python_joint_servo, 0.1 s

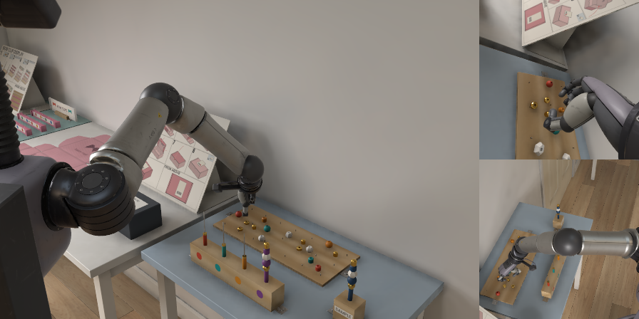R joints 113 2 -36 87 -74 44 69, 553 -332 61, 0 0 -100, 98 18 0, 18, tips 14 18 90, 14 61 92, 6 37 62, -8 34 55. Torso joints 786. Base. Camera -625 -527 764, 90 16 -41, 17 -99 -1
arm.servo_j([1.976, 0.040, -0.636, 1.525, -1.297, 0.768, 1.196])
arm.gripper.move(0.018)
arm.move_thumb(0.014, 0.018, 0.090)
arm.move_index(0.014, 0.061, 0.092)
arm.move_middle(0.006, 0.037, 0.062)
arm.move_ring(-0.008, 0.034, 0.055)
torso.move(0.786)
base.move(0.000, 0.000, 0.000)

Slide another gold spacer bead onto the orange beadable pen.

arm.servo_j([1.849, 0.073, -0.610, 1.326, -1.320, 0.731, 1.278])
arm.gripper.move(0.019)
arm.move_index(0.013, 0.061, 0.092)
